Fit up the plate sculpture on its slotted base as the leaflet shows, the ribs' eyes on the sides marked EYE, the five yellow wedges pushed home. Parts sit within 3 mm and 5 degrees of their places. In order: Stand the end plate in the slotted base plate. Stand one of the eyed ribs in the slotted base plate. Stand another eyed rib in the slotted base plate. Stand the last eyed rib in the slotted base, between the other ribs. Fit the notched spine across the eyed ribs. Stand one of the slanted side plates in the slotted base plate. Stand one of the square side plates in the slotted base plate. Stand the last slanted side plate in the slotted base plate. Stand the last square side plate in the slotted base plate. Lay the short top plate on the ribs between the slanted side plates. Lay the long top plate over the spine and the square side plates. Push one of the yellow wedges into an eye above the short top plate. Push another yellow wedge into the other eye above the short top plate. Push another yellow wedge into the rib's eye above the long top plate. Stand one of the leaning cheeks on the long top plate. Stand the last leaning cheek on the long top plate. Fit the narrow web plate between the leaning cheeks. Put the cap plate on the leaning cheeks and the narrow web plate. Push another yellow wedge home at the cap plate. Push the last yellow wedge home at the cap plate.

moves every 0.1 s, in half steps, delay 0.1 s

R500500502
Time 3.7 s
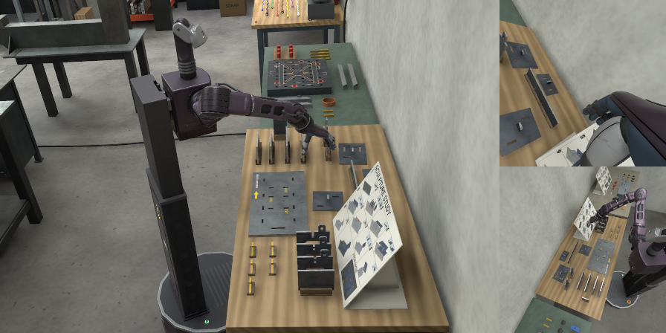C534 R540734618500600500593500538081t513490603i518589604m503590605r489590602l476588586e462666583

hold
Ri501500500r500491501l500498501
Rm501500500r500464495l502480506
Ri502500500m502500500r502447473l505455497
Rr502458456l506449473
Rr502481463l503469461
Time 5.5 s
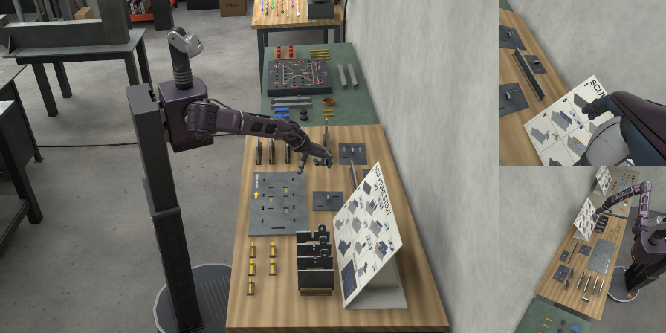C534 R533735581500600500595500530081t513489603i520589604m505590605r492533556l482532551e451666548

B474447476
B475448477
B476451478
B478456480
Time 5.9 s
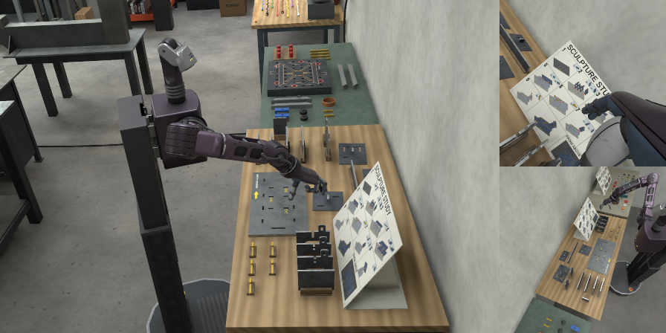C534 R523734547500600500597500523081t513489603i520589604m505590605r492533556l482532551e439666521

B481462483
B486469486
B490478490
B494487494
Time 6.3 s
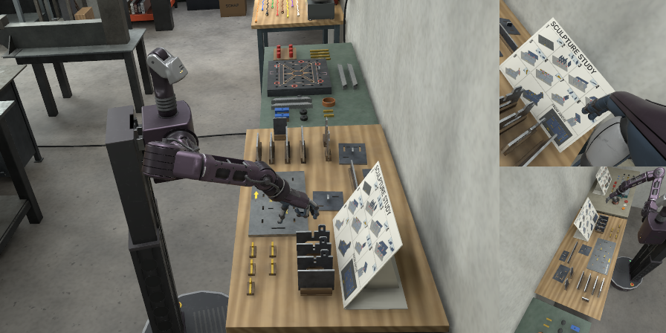C534 R514734523500600500598500518081t513489603i520589604m505590605r492533556l482532551e431666505

hold
hold
hold
hold
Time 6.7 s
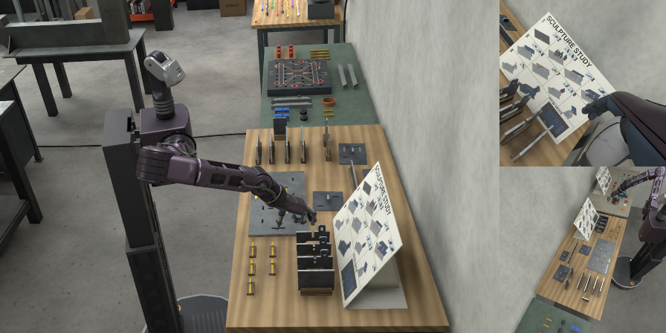C534 R514734522500600500598500518081t513489603i520589604m505590605r492533556l482532551e430666504

hold
hold
hold
hold
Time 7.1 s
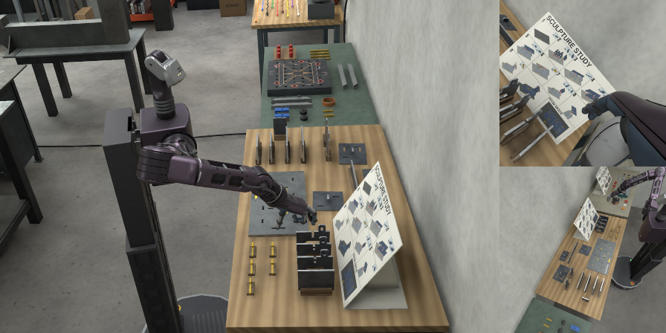C534 R514734521500600500598500518081t513489603i520589604m505590605r492533556l482532551e430666503

hold
R499502498
R499508486
R496518474501498502500e493534481
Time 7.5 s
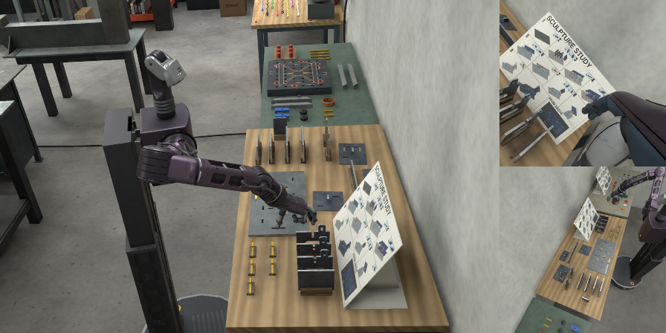C534 R513735520500600500598500518081t513489603i520589604m505590605r492533556l482532551e430667503

R493528466502494506500e490550474
R491540461503490507500e492564469
R491552462503486507500e498574468
R494564470506478509500e505580470
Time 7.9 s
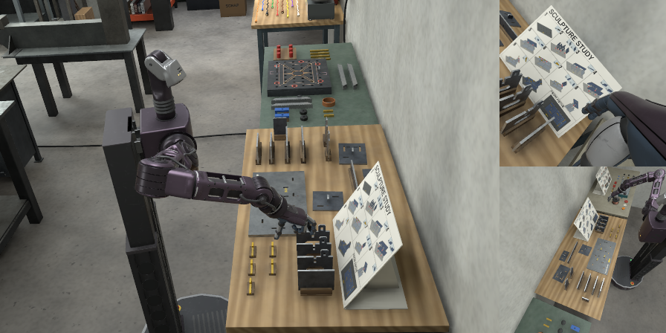C534 R512743513496600502597503524081t513489603i520589604m505590605r492533556l482532551e428678497

R498574484506470510500e519590473
R504578499508460510500e530594477
R511578517507450508500e548590485
R519572531509442505500e562582493
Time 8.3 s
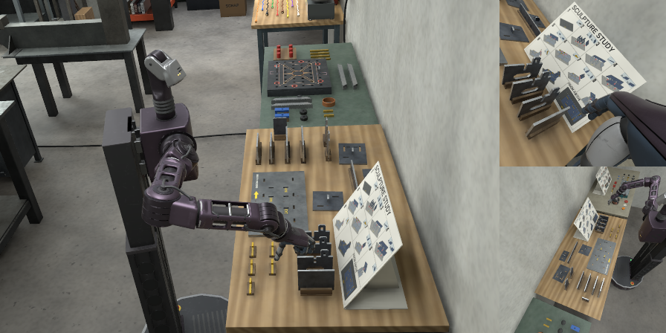C534 R511756511490599506589507544081t513489603i520589604m505590605r492533556l482532551e434696493

R528560543507436501500e569568500
R535542549505434496500e579550509
R537528550503432492500e580538517
R538512547502432488500e577526521
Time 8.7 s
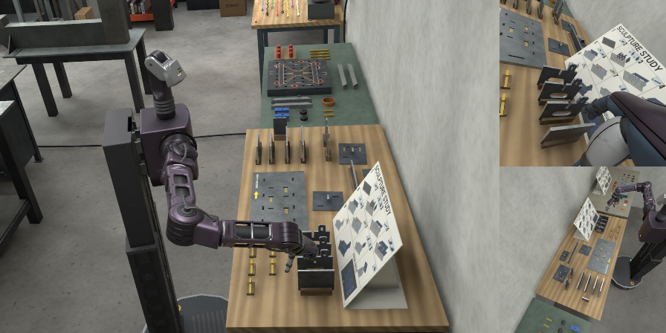C534 R518768520487599505557503582081t513489603i520589604m505590605r492533556l482532551e449707494

R540498540501436487500
R537488533499444487500e565510521
R532482526499452487500
R528478517497462488500e543488517
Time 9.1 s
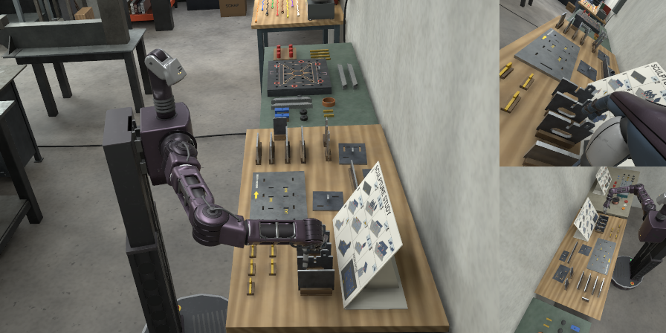C534 R526766526495600502520499598081t513489603i520589604m505590605r492533556l482532551e462710499

R520482511498472490500
R511484506497482493500
R504492505
R501496502
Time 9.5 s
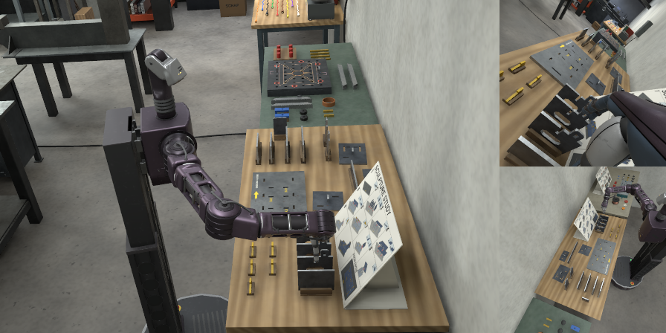C534 R529764528500600500505500600081t513489603i520589604m505590605r492533556l482532551e466709501

R499500503500500500500
hold
hold
hold
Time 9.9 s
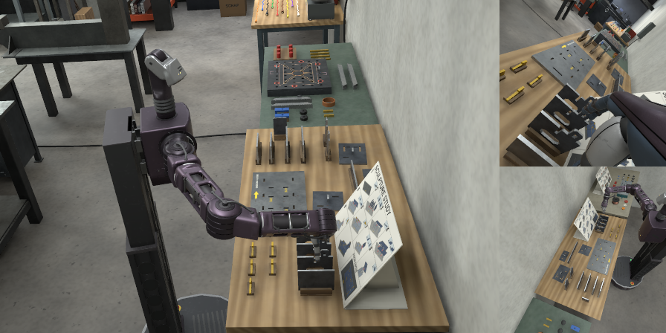C534 R529764528500600500505500600081t513489603i520589604m505590605r492533556l482532551e467709501

hold
R497498503
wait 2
R499502503t500501500i500499500m500499500
R499522503t500512501i500485501m500488500
R497544503t500512501
R499564503t500514501i500488500m500488500
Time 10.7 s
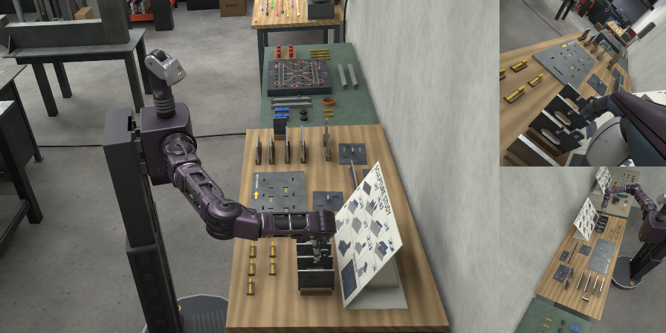C534 R529768528500600500505500600067t513499604i520577605m505580605r492533556l482532551e467710501

R499572503t500513500i500489500m500488500
R499566503t500513500i500488500m500488500
R499550503t500512500i500488500m500488500
R499528503t500511500i500490500m500488500
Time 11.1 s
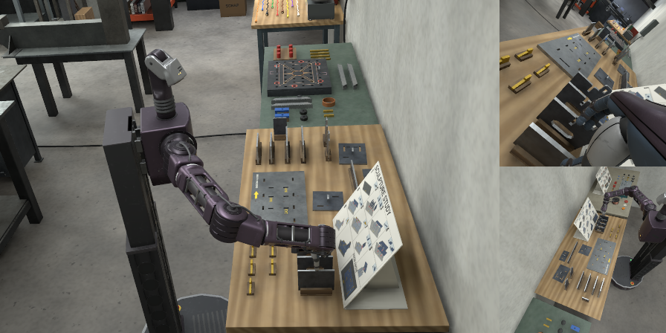C534 R529781528500600500505500600038t513514605i520563605m505566605r492533556l482532551e469714503

Rt500509500i500495500m500495500
Rt500503500i500496500m500494500
Rt500502499m500497499
Rt501512496i499492498m500492497r500501498l500500498
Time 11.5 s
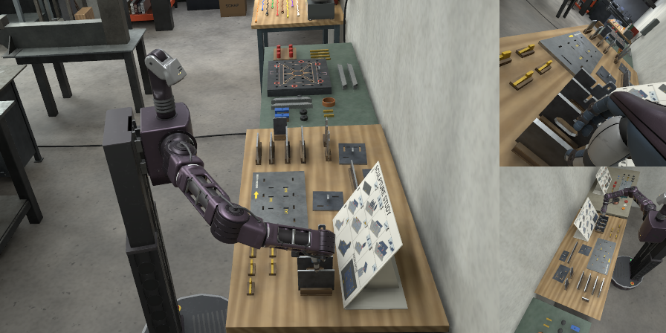C534 R529782528500600500505500600022t513522604i520556605m505557605r492533555l482532550e470715503

Rt500505499i500497499m500498499r500501500l500500499
R498500501t501510498i499495499m500496499r500501498l500500498
R497512499t499494502i501504501m500502502r500500501l500500501
R497526499
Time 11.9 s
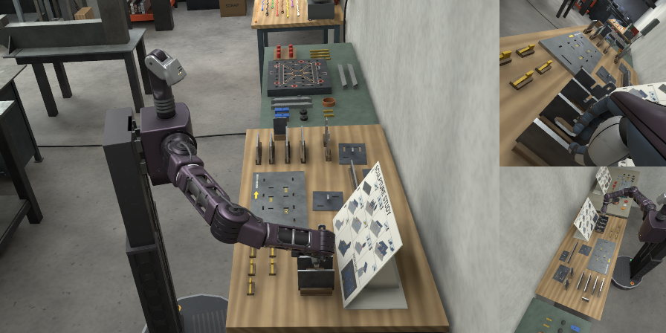C534 R529783528500600500505500600010t513529603i519552604m505553604r492534554l482532549e470715503

R499534498502500499500m500503501
R498530501
R498518501
R499506503
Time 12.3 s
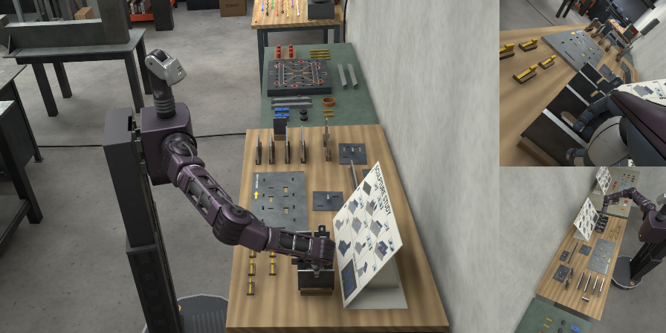C534 R529789527500600501505499600021t512522604i520556605m505556605r492534555l482532550e471717505

hold
hold
R499500503t500506500i500495500m500495500
hold
Ri500495500m500495500
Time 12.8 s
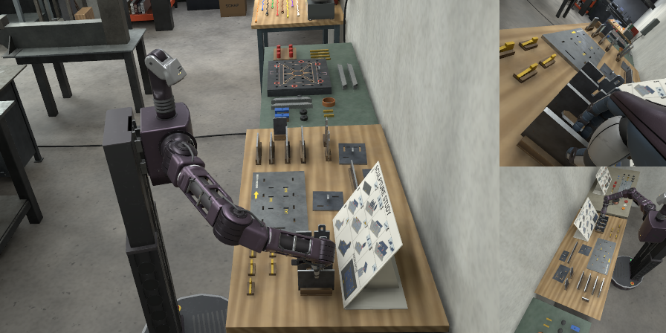C534 R529789528500600501505499600012t512527605i520552605m505552605r492534555l482532550e471718505

R498500501t500505500i500495500m500495500
Rt500505500i500495500m500495500
Rt500505500i500495500m500495500
Rt500505500i499494500m500495500
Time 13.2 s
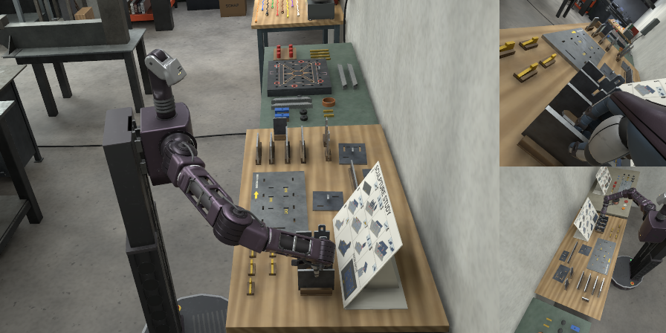C534 R529790527500600501505499600004t512531605i521547606m505547606r492534555l482532550e471718505

Rt501509497i499496498m500496498
Rt504526487i497488494m499489493r500500498l500501498
R499500503t507540474i495481489m498482488l501500498
Rt508542469i494478487m498480486r500500497l501500498
